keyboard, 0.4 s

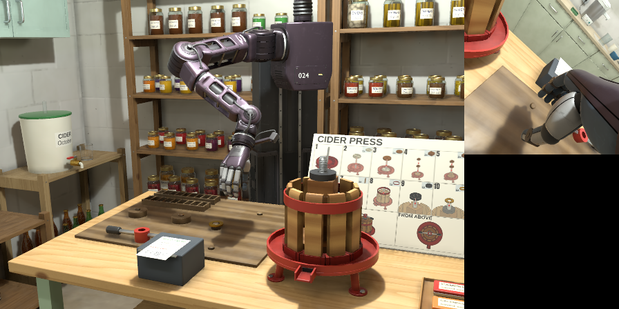R 11 380 1280, -1 100 0, -42 0 -91, 52, tips 13 7 105, 18 72 106, 3 72 105, -11 72 102, -23 75 92. Base. Camera 526, 0 22 98, 100 2 0

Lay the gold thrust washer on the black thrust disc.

> a50 f63 w58 e3
